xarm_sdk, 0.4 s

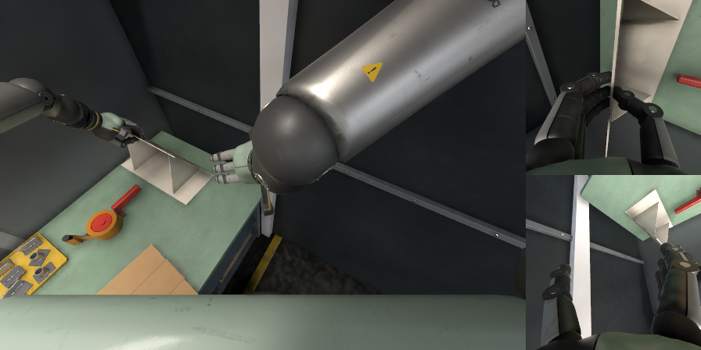R 424 36 448, 61 25 -75, -32 95 5, 126, tips 0 -75 145, 23 74 147, 0 74 147, -23 74 147. L 686 477 262, 44 -25 -86, -75 44 -50, 0, tips 0 6 143, 23 -9 146, 0 -9 146, -23 -9 146. Base. Head 0 55. Camera 126 4 821, 57 0 -82, 0 -100 0
right.set_servo_cartesian([424.4, 36.0, 447.7, 176.3, 41.1, -163.6])
right.set_gripper_position(850)
right.move_thumb(0.0, -75.3, 145.1)
right.move_index(23.0, 73.7, 146.7)
right.move_middle(0.0, 73.7, 146.7)
right.move_ring(-23.0, 73.7, 146.7)
left.set_servo_cartesian([685.9, 477.4, 262.1, -149.9, 0.1, -120.1])
left.set_gripper_position(0)
left.move_thumb(0.0, 5.6, 143.0)
left.move_index(23.0, -8.6, 146.1)
left.move_middle(0.0, -8.8, 145.7)
left.move_ring(-23.0, -8.9, 146.0)
base.move(0.0, 0.0, 0.0)
head.move(0.0, 55.1)

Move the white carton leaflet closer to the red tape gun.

right.set_servo_cartesian([425.5, 34.9, 447.3, 176.3, 41.1, -163.6])
right.move_index(23.0, 73.6, 146.8)
right.move_middle(0.0, 73.6, 146.8)
right.move_ring(-23.0, 73.6, 146.8)
left.set_servo_cartesian([679.3, 480.4, 257.8, -150.1, 0.1, -120.3])
left.move_thumb(0.0, -19.2, 127.3)
left.move_index(23.0, 9.1, 137.3)
left.move_middle(0.0, 7.0, 138.2)
left.move_ring(-23.0, 8.1, 137.9)
base.move(0.1, -0.2, 0.0)
